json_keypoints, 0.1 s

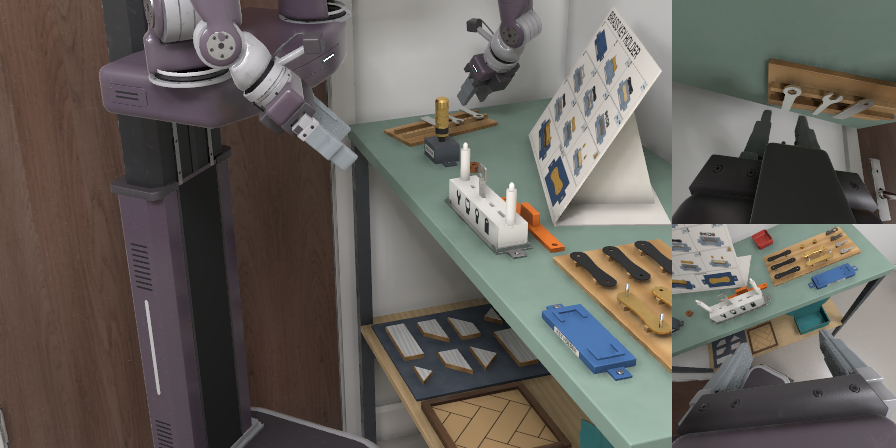R 326 -210 229, 58 40 -71, 54 -84 -3, 94. L 227 546 58, -55 32 -77, -52 -85 2, 36. Base. Camera 976 -1381 737, -45 79 -43, 88 48 -4
{"right": {"points": [256.4, -257.9, 314.2, 295.4, -162.1, 230.8, 357.4, -257.7, 227.8]}, "left": {"points": [293.5, 507.7, 150.0, 212.5, 522.5, 58.4, 241.7, 570.0, 57.3]}, "base": [0.0, 0.0, 0.000]}

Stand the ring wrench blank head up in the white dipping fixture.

{"right": {"points": [256.3, -258.5, 314.0, 295.3, -162.6, 230.7, 357.3, -258.2, 227.7]}, "left": {"points": [294.3, 506.4, 150.1, 213.4, 521.5, 58.3, 242.7, 568.9, 57.3]}, "base": [0.0, 0.1, 0.000]}
